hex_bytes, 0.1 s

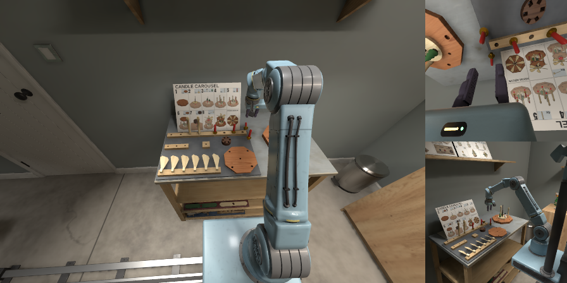R 192 464 626, -1 100 8, -100 0 -4, 33. Base. Camera 661, 0 73 68, 100 0 0

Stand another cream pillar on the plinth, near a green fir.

7CE9537FA7FF810800891800800800
